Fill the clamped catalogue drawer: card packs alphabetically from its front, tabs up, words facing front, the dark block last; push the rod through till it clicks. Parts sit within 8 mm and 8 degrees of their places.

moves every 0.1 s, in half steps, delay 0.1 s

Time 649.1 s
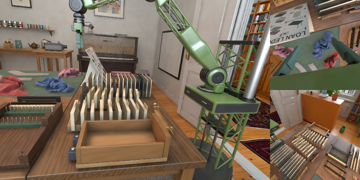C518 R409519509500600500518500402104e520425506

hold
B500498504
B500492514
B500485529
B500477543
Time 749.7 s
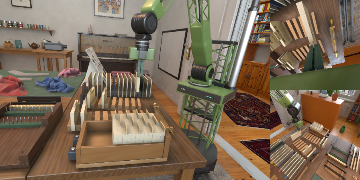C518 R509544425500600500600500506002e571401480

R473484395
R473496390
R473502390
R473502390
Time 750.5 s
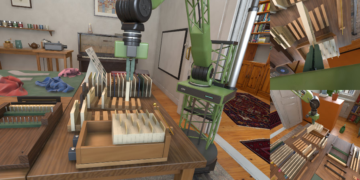C518 R497540376500600501600500506002e562420451

R472502393498498501500
R472504393498496501500
R472508393498490501500
R476512400500484500500
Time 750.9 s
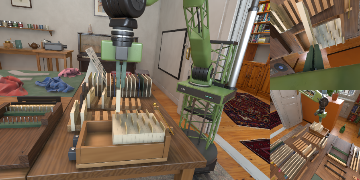C518 R491541352500600500600500510002e557435437

R482512424500486500500
R488510453498490501500
R495502480498494501500
R499500494
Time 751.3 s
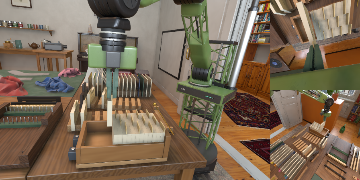C518 R488543341500600500598500518002e554444429

hold
hold
hold
R500514500
R500530500
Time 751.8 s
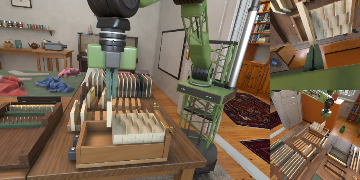C518 R488543341500600500598500518002e554444429

R499548498
R502560499
R502566499
R502562499
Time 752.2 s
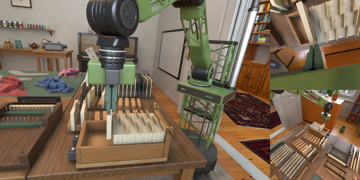C518 R488554340500600500598500518002e553448427

R503556501
R506548501
R507534503
R508522502
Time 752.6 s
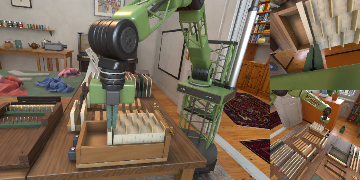C518 R489566341500600500598500518002e551452424

R504512500
R503504501500500500510
hold
R500502500
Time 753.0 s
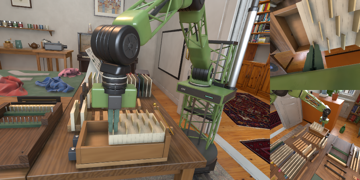C518 R490568341500600500598500518002e552452423

hold
hold
hold
hold
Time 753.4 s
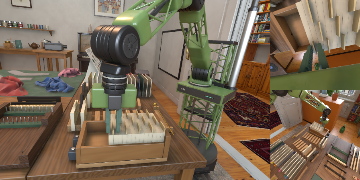C518 R490568341500600500598500518016e552453423

hold
R498486501
R494472506
R471468529
R446480554500498500500
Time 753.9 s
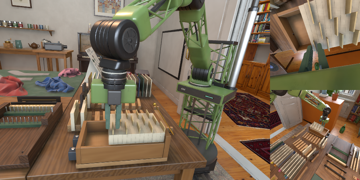C518 R487563343500600500598500518016e551450426

R429494572
R425504577500496500500
R422508579
R422506579500498500500
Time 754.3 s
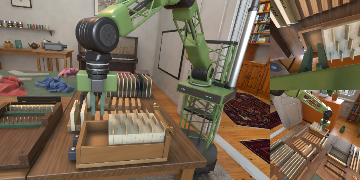C518 R471563359500600500598500520016e542448435

R423504578500498500500
R423506578500496500500
R425508577
R429506572500498500500
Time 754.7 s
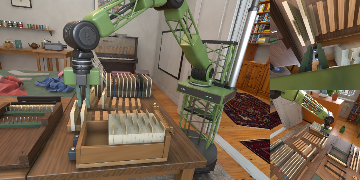C518 R455565376500600500598500522016e532449445

R446504554
R465504535
R486502516
hold
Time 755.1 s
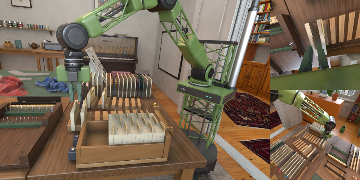C518 R446565385500600500597500523016e527450450

R500500500
hold
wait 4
R499514498
R499526498
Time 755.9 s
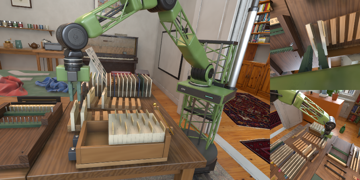C518 R446565385500600500597500523016e527451449

R499530498
R500520500
R500510500
R500504500
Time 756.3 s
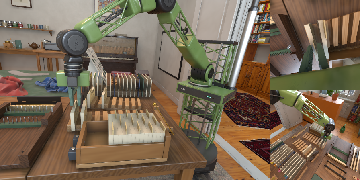C518 R446571384500600500597500523016e525453448

hold
R500500500500500500484
hold
hold
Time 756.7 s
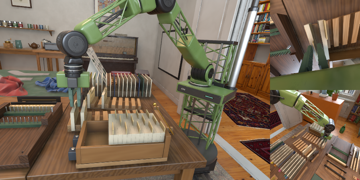C518 R446571384500600500597500523011e525453448

hold
R500492500
R500480500
R500454500
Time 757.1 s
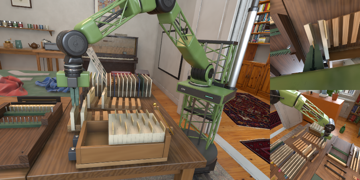C518 R446570384500600500597500523002e526453448

R500426500
R507410496
R515408486
R532422468
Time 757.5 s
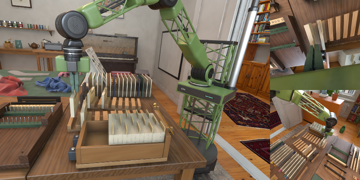C518 R448552383500600500597500523002e531445451

R554450450500502500500
R568476435500504500500
R574488429
R575494431502502499500
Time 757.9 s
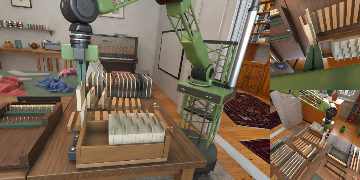C518 R459544372500600500598500521002e537441447

R577496430500504500500
R573496432
R572494434500502500500
R558496446
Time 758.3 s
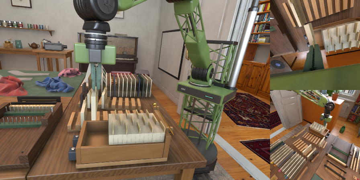C518 R475543357500600500598500519002e547440439

R540498462
R521498480499502498500
R509498492
hold
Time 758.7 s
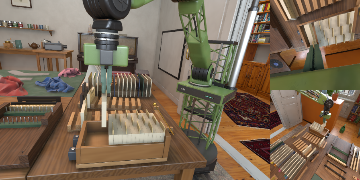C518 R483543350500600500598500518002e552441434

hold
hold
hold
R500514500
R500530500
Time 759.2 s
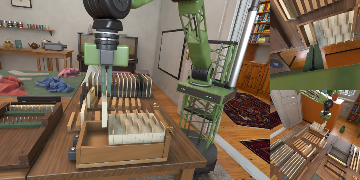C518 R483544350500600500598500518002e552441434

R499548498
R499560498
R502566499
R503562501
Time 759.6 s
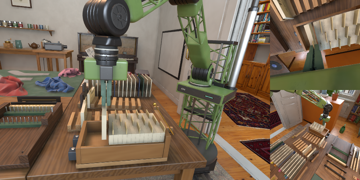C518 R483556350500600500598500518002e550445431

R504554502
R504548500
R507534500
R508522502
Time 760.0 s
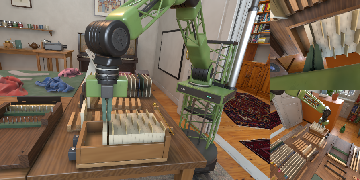C518 R484566350500600500598500518002e548449429

R506510501
R503506501500500500510
hold
hold
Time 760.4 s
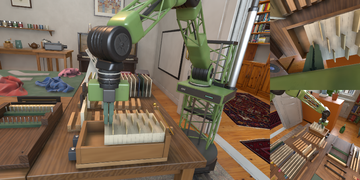C518 R485568350500600500598500518012e549449429

hold
hold
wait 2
R499488498
R496474505
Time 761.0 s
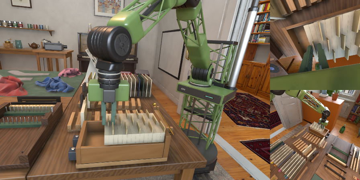C518 R485568350500600500598500518016e549449429

R480470529
R461476555500498500500
R447490575
R442502582500498500500
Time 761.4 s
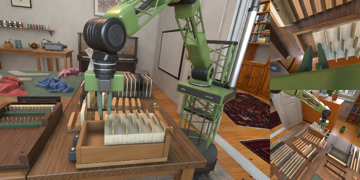C518 R479562358500600500598500519016e547445434

R441506583500496500500
R442506585
R442506585500498500500
R440508586501496502500
